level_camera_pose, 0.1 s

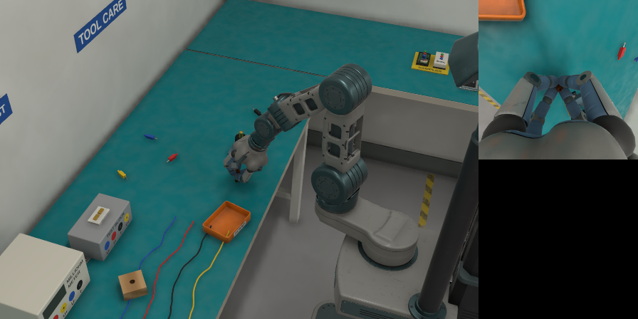R 0 1228 1364, -34 90 26, -8 -30 95, 8, tips 0 -12 157, 13 0 156, 0 14 158, -14 0 156. Camera 1275, 0 65 76, 100 0 0
R500807591466590526492470595008t500500500i500500500m500500500r500500500

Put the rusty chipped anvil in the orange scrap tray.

R500802590466590525490470595000t500513493i483500490m500479488r517500490
